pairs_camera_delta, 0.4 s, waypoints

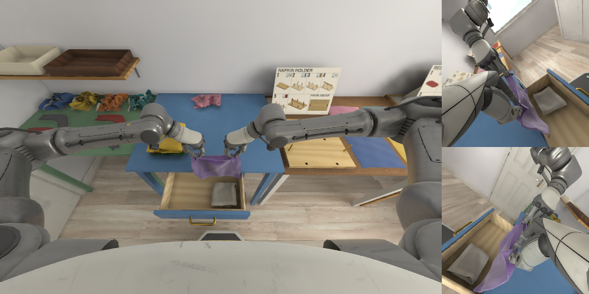R 52 37 632, -4 58 81, -100 -2 -3, 0, tips 17 42 133, 17 62 135, 7 48 68, -11 47 60. L -103 35 633, 3 59 81, -100 2 3, 0, tips 17 -43 133, 17 -63 135, 7 -48 68, -11 -47 60. Base. Head 0 54. Camera 1499, 0 -58 -81

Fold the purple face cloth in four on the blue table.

R: position x=+1 y=-25 z=+32 rotation rx=+0.1 ry=+0.1 rz=+0.0 thumb thumb_x=+1 thumb_y=+13 thumb_z=-4 index index_x=+3 index_y=-15 index_z=-6 middle middle_x=+0 middle_y=+0 middle_z=+0 ring ring_x=+0 ring_y=+0 ring_z=+0 | L: position x=-1 y=-24 z=+31 rotation rx=+0.2 ry=-0.1 rz=+0.0 thumb thumb_x=+1 thumb_y=-12 thumb_z=-5 index index_x=+3 index_y=+16 index_z=-6 middle middle_x=+0 middle_y=+0 middle_z=+0 ring ring_x=+0 ring_y=+0 ring_z=+0 | base forward=+0 left=+0 turn_left=+0.0
